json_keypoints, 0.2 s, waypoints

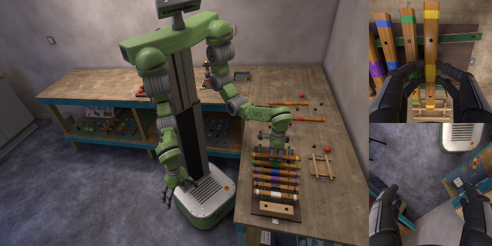R 387 -361 144, 0 0 -100, 0 100 0, 126, tips 18 -74 147, 18 74 147, -18 74 147, -18 -74 147. L 500 137 70, 0 0 -100, -59 81 0, 18, tips 19 17 146, 18 -17 146, -18 -17 146, -18 18 146. Base. Camera 906 -571 955, -68 39 -62, 60 79 -15
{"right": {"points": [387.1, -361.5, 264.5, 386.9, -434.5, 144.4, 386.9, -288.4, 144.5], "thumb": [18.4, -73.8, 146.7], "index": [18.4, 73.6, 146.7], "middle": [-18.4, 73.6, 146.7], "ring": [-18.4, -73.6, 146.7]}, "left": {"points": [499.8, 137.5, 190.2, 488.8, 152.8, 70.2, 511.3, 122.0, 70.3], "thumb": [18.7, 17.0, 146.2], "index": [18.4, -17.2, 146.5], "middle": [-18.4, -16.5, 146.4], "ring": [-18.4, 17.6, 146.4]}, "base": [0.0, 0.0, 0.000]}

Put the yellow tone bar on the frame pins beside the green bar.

{"right": {"points": [387.2, -361.4, 264.4, 387.2, -434.5, 144.4, 387.1, -288.4, 144.4]}, "left": {"points": [499.8, 137.3, 181.6, 493.3, 146.5, 61.6, 507.0, 127.8, 61.7], "thumb": [18.7, 9.0, 143.2], "index": [18.4, -5.2, 142.0], "middle": [-18.4, -4.5, 141.9], "ring": [-18.4, 5.6, 141.9]}}
